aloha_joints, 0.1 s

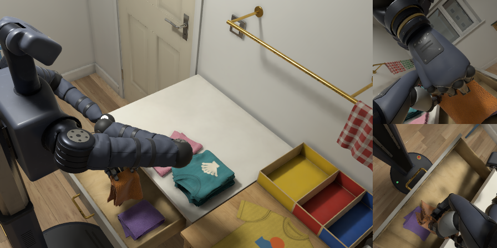R joints 71 23 -110 131 61 -88 23, 241 -107 880, 1 -69 -73, -1 73 -69, 5, tips 14 31 125, 20 52 125, 5 51 126, -13 48 122, -28 49 109. L joints 39 33 -86 107 -67 14 107, 324 -107 880, 0 -63 -78, 0 78 -63, 5, tips 17 -37 124, 23 -57 127, 3 -56 128, -13 -47 121, -27 -49 109. Torso joints 752. Base. Camera -204 -979 2095, 49 53 -69, 77 -63 6
[0.688, 0.578, -1.495, 1.867, -1.166, 0.241, 1.860, 0.05, 0.017, -0.037, 0.124, 0.023, -0.057, 0.127, 0.003, -0.056, 0.128, -0.013, -0.047, 0.121, -0.027, -0.049, 0.109, 1.240, 0.398, -1.918, 2.291, 1.065, -1.541, 0.401, 0.06, 0.014, 0.031, 0.125, 0.020, 0.052, 0.125, 0.005, 0.051, 0.126, -0.013, 0.048, 0.122, -0.028, 0.049, 0.109, 0.752, 0.000, 0.000, 0.000]

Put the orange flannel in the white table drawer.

[0.503, 0.528, -1.332, 1.764, -1.080, 0.360, 1.628, 0.00, 0.017, -0.056, 0.116, 0.020, -0.040, 0.121, 0.004, -0.044, 0.122, -0.013, -0.048, 0.121, -0.027, -0.049, 0.109, 1.197, 0.378, -1.966, 2.228, 1.018, -1.531, 0.390, 0.00, 0.017, 0.055, 0.117, 0.020, 0.040, 0.121, 0.004, 0.043, 0.122, -0.013, 0.047, 0.122, -0.028, 0.049, 0.109, 0.752, 0.000, 0.000, 0.000]
